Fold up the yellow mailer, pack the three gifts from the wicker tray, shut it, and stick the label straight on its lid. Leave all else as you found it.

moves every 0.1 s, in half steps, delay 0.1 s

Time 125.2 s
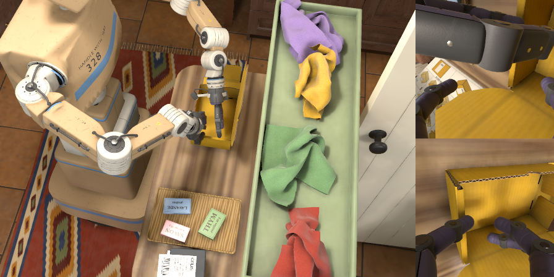C562 R500888471528586542514453587030t500472648i500519646e440813408 L514878465510566425510574566084t500560645i500460646e485832567

R500476506t500482502 L489472580498492504500
R515476536t500502500 L492486598498490504500t500492500
R529484564498500500500t500521498e541480561 L498496600500490504500
R535496575496500500500t500523497 L504502600500490504500
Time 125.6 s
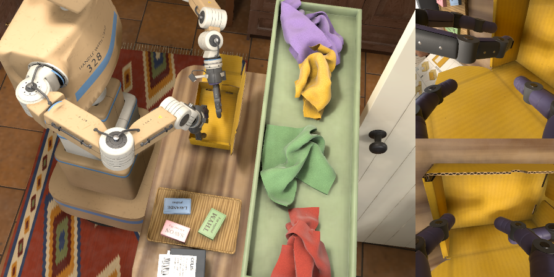C562 R503883478527587541514454588040t500463649i500519646e444810414 L513874484514565426503575566066t500542646i500460646e486835587

R533506573496500500500t500517497 L508504598500490506500
R525532558t500508498 L508506598500490506500e487498586
R517558540498500498500 L506506598500488504500e481494586
R508578520 L506506600500488504500
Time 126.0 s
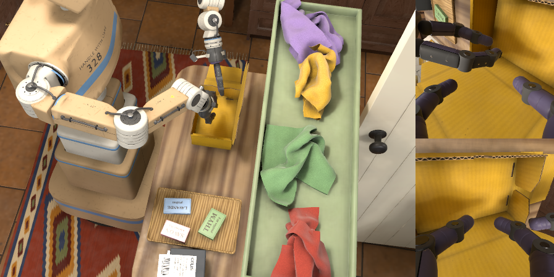C562 R509887490526588540514456589023t500479646i500519646e449811426 L515874503518566427496575566066t500542646i500460646e484836602

R502578506 L508504600498490506500
R496552500 L507506596498490506500
R496520498 L509506596500490504500
L509512596500490504500
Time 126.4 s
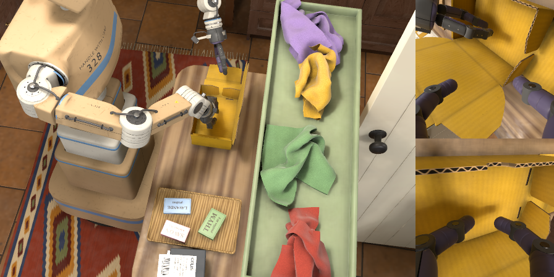C562 R510900492527588540513456589022t500480646i500519646e451820431 L517874524522566428488575565066t500542646i500460646e477835621

L509524594500488504500
L513546578500488504500
L517568564500488504500
L519578552500488504500
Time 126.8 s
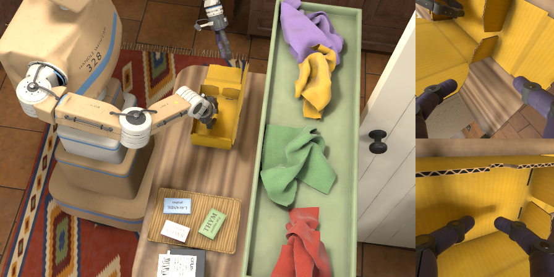C562 R510900491527588539513456589022t500480646i500519646e451820431 L521884545527566430479575563066t500542646i500459646e466835635

L517580542500488504500
L508552526
L500518508
hold
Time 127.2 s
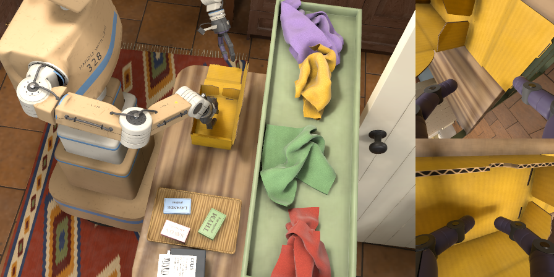C562 R510900491527588539513456589022t500480646i500519646e451820431 L524894551529567431474574562066t500542646i500459646e463838636

hold
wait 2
L500500498
hold
L500500498
